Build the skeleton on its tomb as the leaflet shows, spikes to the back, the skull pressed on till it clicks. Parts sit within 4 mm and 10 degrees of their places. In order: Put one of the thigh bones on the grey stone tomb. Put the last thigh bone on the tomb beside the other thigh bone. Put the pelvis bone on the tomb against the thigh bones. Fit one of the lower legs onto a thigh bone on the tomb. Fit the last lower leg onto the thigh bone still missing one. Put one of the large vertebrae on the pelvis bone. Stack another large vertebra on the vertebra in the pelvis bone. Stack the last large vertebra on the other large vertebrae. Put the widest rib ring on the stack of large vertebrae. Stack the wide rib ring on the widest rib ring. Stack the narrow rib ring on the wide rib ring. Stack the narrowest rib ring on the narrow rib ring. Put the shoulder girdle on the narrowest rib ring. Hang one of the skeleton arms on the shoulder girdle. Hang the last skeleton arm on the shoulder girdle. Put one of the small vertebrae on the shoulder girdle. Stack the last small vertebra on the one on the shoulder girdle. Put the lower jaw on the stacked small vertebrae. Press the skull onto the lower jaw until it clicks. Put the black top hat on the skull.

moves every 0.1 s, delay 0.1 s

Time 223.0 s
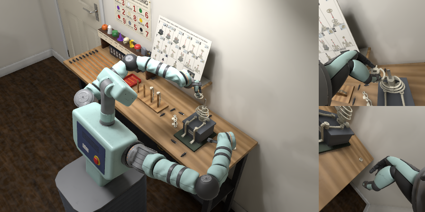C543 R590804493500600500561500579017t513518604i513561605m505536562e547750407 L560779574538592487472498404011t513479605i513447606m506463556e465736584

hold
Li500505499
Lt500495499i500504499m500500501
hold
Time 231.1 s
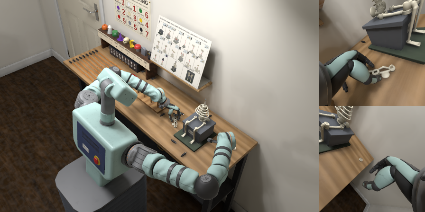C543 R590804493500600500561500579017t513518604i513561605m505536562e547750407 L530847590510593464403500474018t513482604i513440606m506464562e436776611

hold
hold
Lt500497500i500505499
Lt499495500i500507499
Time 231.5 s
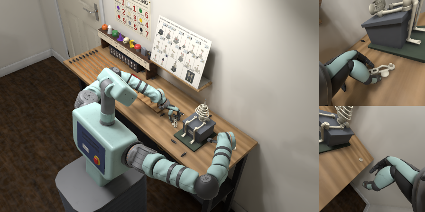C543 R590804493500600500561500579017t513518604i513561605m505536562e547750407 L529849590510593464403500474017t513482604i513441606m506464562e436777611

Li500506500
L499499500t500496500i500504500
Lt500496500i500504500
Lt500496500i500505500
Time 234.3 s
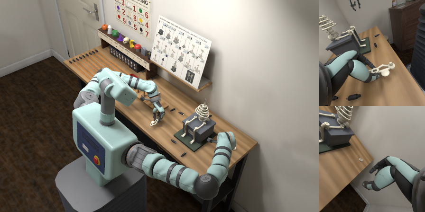C543 R590804493500600500561500579017t513518604i513561605m505536562e547750407 L501841582479593470417499555007t513475604i513449605m506463554e421782614

L493500498500504500500
L497499499
hold
hold
L499505500499500500500
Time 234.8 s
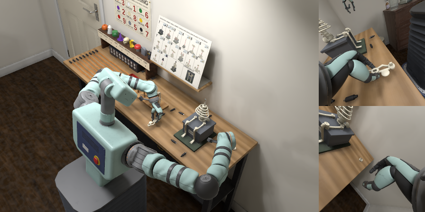C543 R590804493500600500561500579017t513518604i513561605m505536562e547750407 L498842582478593471420499560007t513475604i513449605m506463554e421782614

L499512501499499500500
L499512500
L499510500500499499500
L499507500
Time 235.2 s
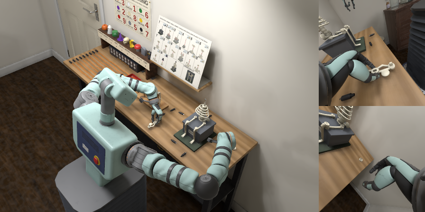C543 R590804493500600500561500579017t513518604i513561605m505536562e547750407 L499846582478593470419500559007t513475604i513449605m506463554e421785613

L498505500
hold
hold
hold
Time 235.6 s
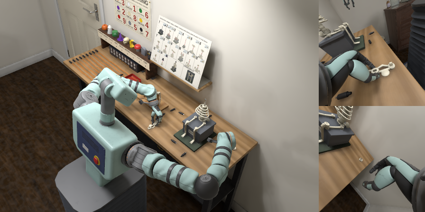C543 R590804493500600500561500579017t513518604i513561605m505536562e547750407 L498849582478593470419500559007t513475604i513449605m506463554e421787613

Lt500496499i500504499
Lt499500500i500501500
Lt500501500i500499500
Lt500502500i500498500
Lt500502500i500498500
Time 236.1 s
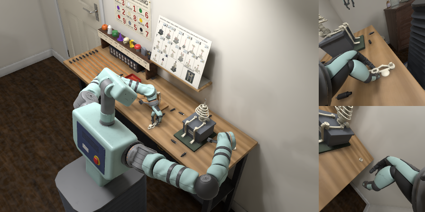C543 R590804493500600500561500579017t513518604i513561605m505536562e547750407 L498849582478593470419500559008t512476604i513448606m506463554e421787613

Lt500503500i500497500
Lt500502500i500496500m500500502
Lt500501500m500500503
Lm500500505
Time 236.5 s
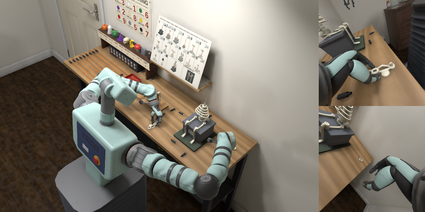C543 R590804493500600500561500579017t513518604i513561605m505536562e547750407 L498849582478593470419500559013t512479604i513444605m506463555e421787613

Lm499500505
R494500502500499500500t500502500i500498500 L499494499m499500505
R486502507501497501500t501506499i501494499m500500498 L500486500m500500503
R477505513501495501500t500501500i500498500m500501500 L502480504501498499500m500500502
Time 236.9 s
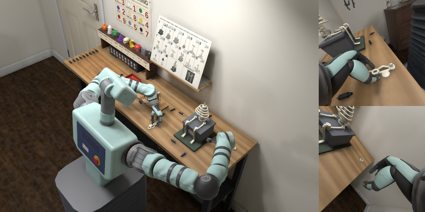C543 R588805494499600500560500580016t513519604i513560605m505536562e547750407 L498847582479593470419500559014t512479604i513442606m505464561e421786613

R467508518501492502500t500498500i500501500m500500501 L505477509502495498500
R461510522502490503500m500500501 L506477514502494498500e499484503
R458511524502489504500 L503479517502494499500
R458512525502488504500 L497479520503492498500
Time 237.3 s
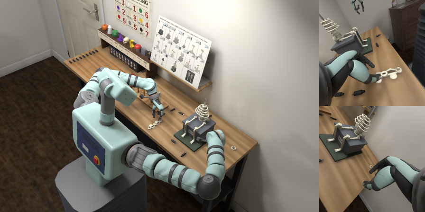C543 R573809503496600502550500587016t513519604i513559605m505536563e550754409 L501838587483594471415501553014t512479604i513442606m505464562e420780614

R458512525502487504500 L488478524505491498500
R458511525502486504500 L480477529506489498500
R458511526502486505500 L474476531506487497500
R460512528502486505500 L471475532506486497500
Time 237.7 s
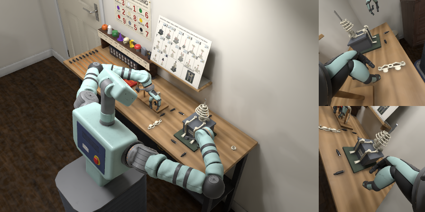C543 R555816515489599503531501595017t513518604i513559605m505537562e556764416 L495828599490597476408500539014t512479604i513442606m505464562e410772616

R462512531502486505500 L470476532507486498500
R464512533501486505500 L469477531507485499500
R466512534501486505500 L468477530507485499500
R468512536501486505500 L468477530507486500500
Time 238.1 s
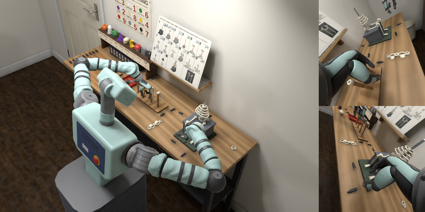C543 R536822531480598501507501600017t513518604i513559605m505537562e563781436 L481817615499599487401501514014t512479604i513442606m505464562e388760612

R470511538501487505500 L469477531507487500500
R472511539500487504500 L470478530506488500500
R474511540500486504500 L472479528506489500500
R476511542500487504500 L476482523505491501500
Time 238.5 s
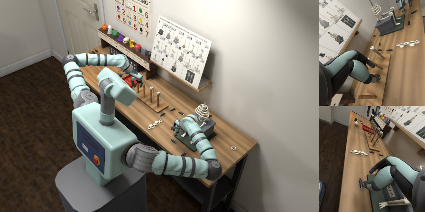C543 R525827547474597496488501599017t513518604i513560605m505537562e563788453 L469809628501600496400501496014t512479604i513442606m505464562e379753607

R477511542500488504500 L482486516503493501500
R478511542500488504500 L490491509
R478512543500488504500 L496495503501499500500
R479511542500489504500
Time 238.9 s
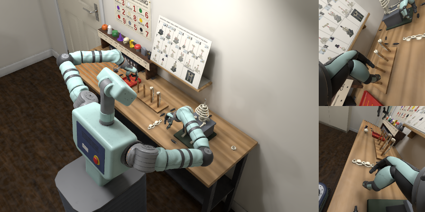C543 R514833566469594488468501595017t513518604i513560605m505537562e557795476 L462804635500600499401500488014t512479604i513442606m505464562e373750603

R480510539500491503500
R483508532500493502500
R488505523501495501500
R494502513501498501500
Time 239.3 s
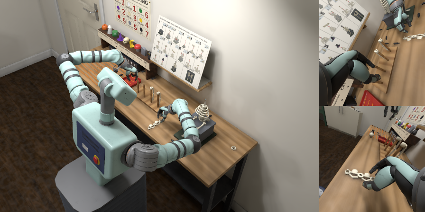C543 R505838584467593482454501589017t513518604i513560605m505537562e542797499 L462804635500600500401500488014t512479604i513442606m505464562e373749603

R499500504501500500500
hold
hold
hold
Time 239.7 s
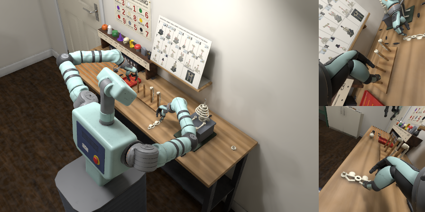C543 R504838585467593482453500588017t513518604i513560605m505537562e541797500 L462804635500600500401500488014t512479604i513442606m505464562e373749603

hold
hold
R501498499 L501498497
hold
hold
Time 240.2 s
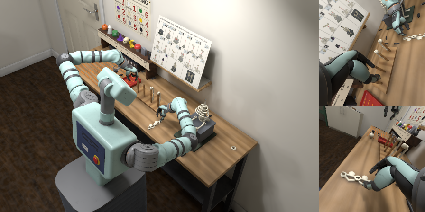C543 R505838585467593483454500589017t513518604i513560605m505537562e541797500 L462804634500600500401500488014t512479604i513442606m505464562e373749603

hold
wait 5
R495503496
R489508493
R487511492
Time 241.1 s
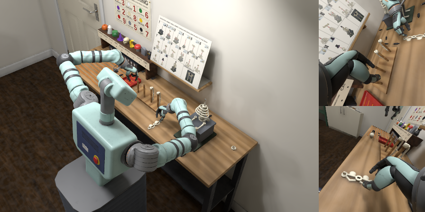C543 R503840584467593483454500589017t513518604i513560605m505537562e541798500 L462804634500600500401500488014t512479604i513442606m505464562e373749603

R488512492
R491512494
R496511496
R498508498
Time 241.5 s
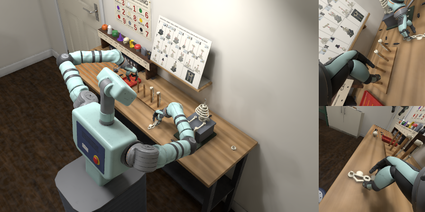C543 R499846582467593483454500589017t513518604i513560605m505537562e540803498 L462804634500600500401500488014t512479604i513442606m505464562e373749603

R500506499
R500503499
hold
hold
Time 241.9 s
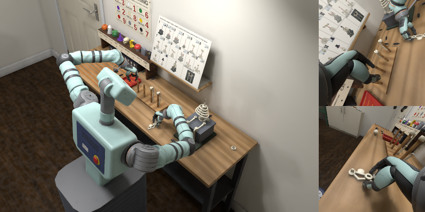C543 R499849582467593483454500589017t513518604i513560605m505537562e539804498 L462804634500600500401500488014t512479604i513442606m505464562e373749603

R500498498t500501500i500498500
Rt500504500i500496500
hold
Ri500496500
Rt500503500i500496500
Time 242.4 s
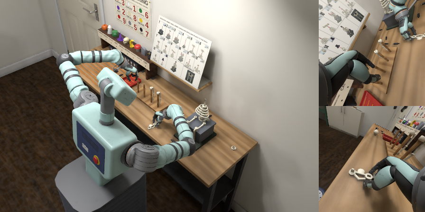C543 R499849582467593483454500589012t513522604i513556605m505536562e539804498 L462804634500600500401500488014t512479604i513442606m505464562e373749603

Ri500496500
Rt500503500i500496500
Ri500496500
Rt500499501i500499500
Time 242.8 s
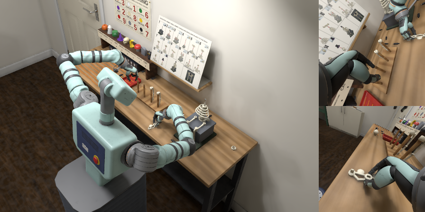C543 R499849582467593483454500589008t513524604i513552605m505536562e539804498 L462804634500600500401500488014t512479604i513442606m505464562e373749603

Rt500503499i500496498m500500499
Rt501506499i501494498m500500497
hold
Rt500507499i501494499m500500497
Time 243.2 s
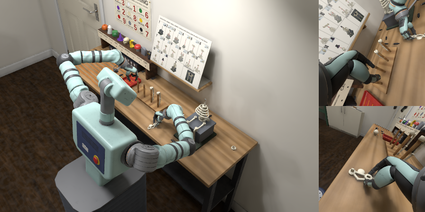C543 R499849582467593483454500589007t513524604i513551605m505537561e539804498 L462804634500600500401500488014t512479604i513442606m505464562e373749603

Rm500500497
Rt500507498
R500497498m500500497
R502490498500502500500
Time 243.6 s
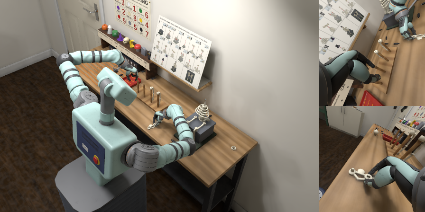C543 R499849582467593483454500589006t513525604i513551605m505537557e539804498 L462804634500600500401500488014t512479604i513442606m505464562e373749603

R505482497500504500500
R512474493500507500500m500501498
R519467489500511500500
R524463487500515500500
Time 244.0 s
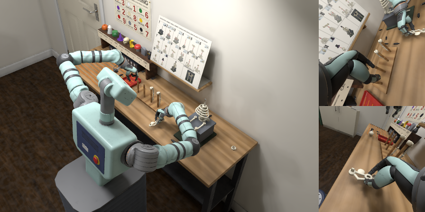C543 R504838580466593487464500593007t513525604i513551605m505538555e546798493 L462804634500600500401500488014t512479604i513442606m505464562e373749603

R526462486500517500500
R526463486499517500500
R526463486499517501500
R526465487500517501500
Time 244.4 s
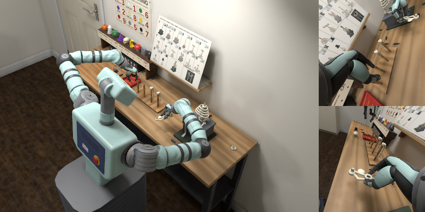C543 R514824575463593495487500599007t513525604i513551605m505538554e554791485 L463804634500600500401500488014t512479604i513442606m505464562e373749603

R525466487500517500500
R524466487499517500500
R523466487499517500500
R523467487500517500500
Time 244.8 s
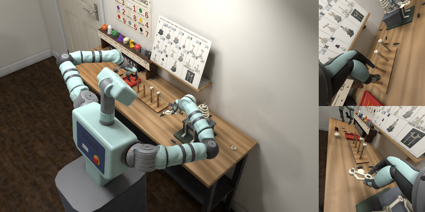C543 R525809570463593505514501599007t513525604i513551605m505538554e561780476 L463804634500600500401500488014t512479604i513442606m505464562e373749603

R523467487500517500500
R524467487499517500500
R524467488499517500500
R525468489500517500500
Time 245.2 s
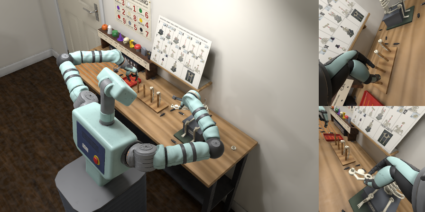C543 R536794565465593514540501592007t513525604i513551605m505538554e564768468 L462804634500600500401500488014t512479604i513442606m505464562e373749603

R526469489500517500500
R526472491499515500500
R526476494499514500500
R526481497500513499500
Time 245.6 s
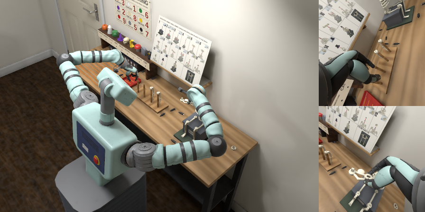C543 R548782561469593522561502579007t513525604i513551605m505538554e564758462 L462804634500600500401500488014t512479604i513442606m505464562e373749603

R525486500500511499500
R527490503500511500500
R528494506500511500500
R528499509500511499500
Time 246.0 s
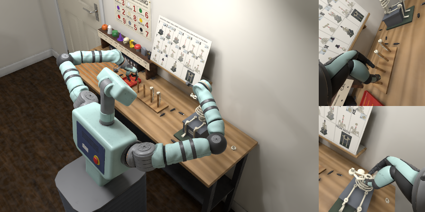C543 R560777562474593527575502566007t513525604i513551606m505538554e564754462 L463804634500600500401500488014t512479604i513442606m505464562e373749603

R528503511500510499500
R523506511500509499500
R516506509500507499500
R509503504
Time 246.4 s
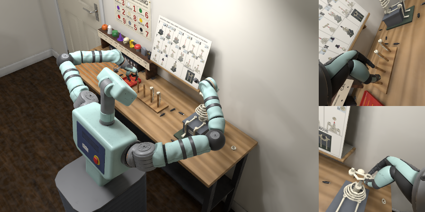C543 R572779568478593529583502555007t513525604i513551606m505538554e563754468 L463804634500600500401500488014t512479604i513442606m505464562e373749603

R502500500501501500500
hold
hold
hold
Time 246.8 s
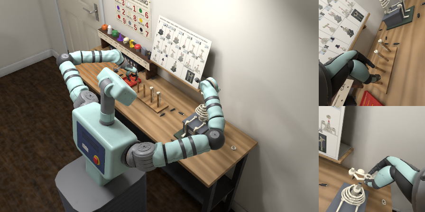C543 R573779568479593530584502553007t513525604i513551606m505538554e563755469 L462804634500600500401500488014t512479604i513442606m505464562e373749603

R500499499
hold
hold
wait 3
R494499498501500499500
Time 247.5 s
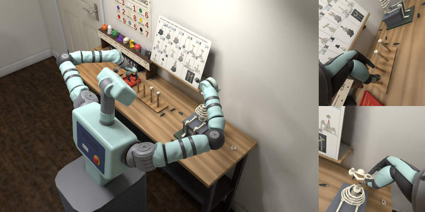C543 R573779569479593530584502554007t513525604i513551606m505538554e563755469 L463804634500600500401500488014t512479604i513442606m505464562e373749603

R488500498503500498500
R488501499503500498500
R491502499
R495503499501500499500
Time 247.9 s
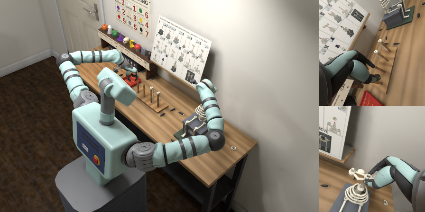C543 R569780569481592533585498553007t513525604i513551606m505538554e563756468 L462804634500600500401500488014t512479604i513442606m505464562e373749603

R499504498
R500504498500500500500
R500503498
R499503499
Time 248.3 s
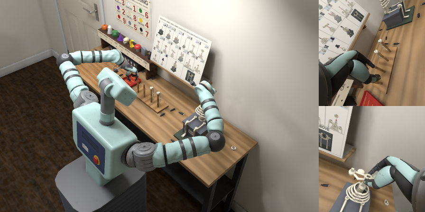C543 R569783569482592534585497553007t513525604i513551606m505538554e563757467 L463804634500600500401500488014t512479604i513442606m505464562e373749603

R499502499
R500501498
hold
hold
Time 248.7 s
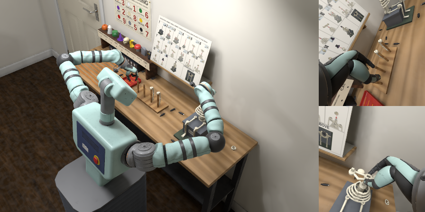C543 R568784569482592534585497553007t513525604i513551606m505538554e564758467 L463804634500600500401500488014t512479604i513442606m505464562e373749603

hold
hold
hold
R499498498
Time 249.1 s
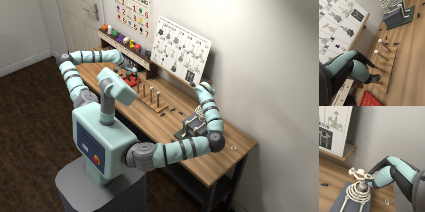C543 R568784569482592534585497553007t513525604i513551606m505538554e564758467 L462804634500600500401500488014t512479604i513442606m505464562e373749603

hold
hold
R499507498
R499515498
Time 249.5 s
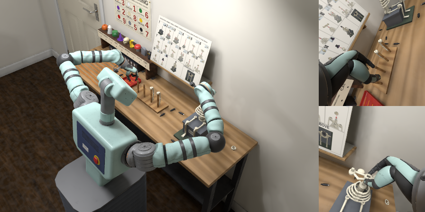C543 R568784569482592534585497553007t513525604i513551606m505538554e564757467 L463804634500600500401500488014t512479604i513442606m505464562e373749603

R500519499t499505499i501493498
R500520499
R500515498
R500508498
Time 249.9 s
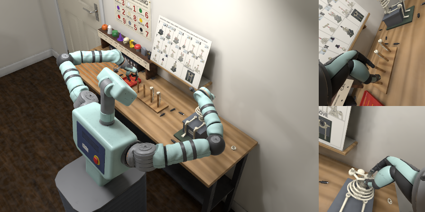C543 R568793569482592534585497553007t513525604i513551606m505538554e564762467 L463804634500600500401500488014t512479604i513442606m505464562e373749603

R499503498
hold
hold
hold
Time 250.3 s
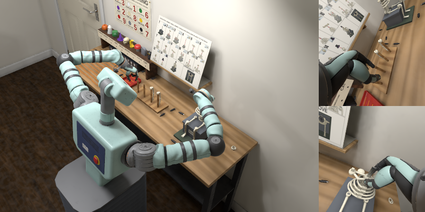C543 R568795569482592534585497553007t513525604i513551606m505538554e564763467 L463804634500600500401500488014t512479604i513442606m505464562e373749603

Rt500503499i500496499
Rt499500500i500499500
Rt500499500i500501500
Rt500498500i500502500
Rt500497500i500502500
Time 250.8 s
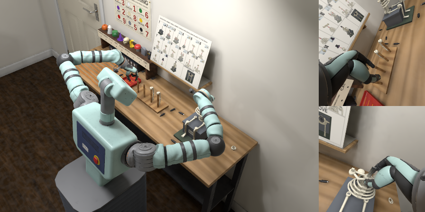C543 R568795569482592534585497553008t512524604i513552606m505538554e564763467 L462804634500600500401500488014t512479604i513442606m505464562e373749603

Rt500497500i500503500
Ri500503500
Ri500504499m500499502
Rm500499503
